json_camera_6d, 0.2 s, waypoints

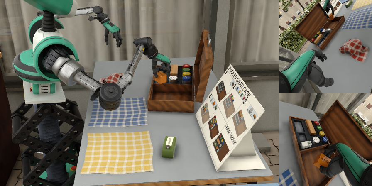R 107 -96 1752, 3 88 47, 85 -27 45, 33, tips 15 22 124, 23 70 125, 6 70 125, -10 43 56, -22 42 51. L -166 -305 2126, 3 89 46, -85 -22 48, 70, tips 15 -4 124, 24 -89 126, 7 -89 125, -10 -40 66, -22 -39 59. Base. Camera 1702, -3 -89 -46
{"right": {"position": [0.107, -0.096, 1.752], "rotation": [-0.527, -0.380, 0.760, 0.849, -0.272, 0.453], "gripper": 0.033, "thumb": [0.015, 0.022, 0.124], "index": [0.023, 0.070, 0.125], "middle": [0.006, 0.070, 0.125], "ring": [-0.010, 0.043, 0.056], "little": [-0.022, 0.042, 0.051]}, "left": {"position": [-0.166, -0.305, 2.126], "rotation": [-0.523, 0.400, -0.752, -0.852, -0.219, 0.476], "gripper": 0.070, "thumb": [0.015, -0.004, 0.124], "index": [0.024, -0.089, 0.126], "middle": [0.007, -0.089, 0.125], "ring": [-0.010, -0.040, 0.066], "little": [-0.022, -0.039, 0.059]}, "base": [0.000, 0.000, 0.000]}

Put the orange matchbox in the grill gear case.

{"right": {"position": [0.109, -0.111, 1.781], "rotation": [-0.420, -0.410, 0.810, 0.907, -0.224, 0.356], "gripper": 0.018, "thumb": [0.016, 0.038, 0.120], "index": [0.022, 0.062, 0.123], "middle": [0.006, 0.062, 0.122], "ring": [-0.010, 0.043, 0.056], "little": [-0.021, 0.041, 0.052]}, "left": {"position": [-0.166, -0.305, 2.126], "rotation": [-0.519, 0.402, -0.755, -0.854, -0.217, 0.472], "gripper": 0.070, "thumb": [0.015, -0.004, 0.124], "index": [0.024, -0.090, 0.126], "middle": [0.007, -0.089, 0.125], "ring": [-0.010, -0.040, 0.066], "little": [-0.021, -0.039, 0.059]}, "base": [0.000, 0.000, 0.001]}
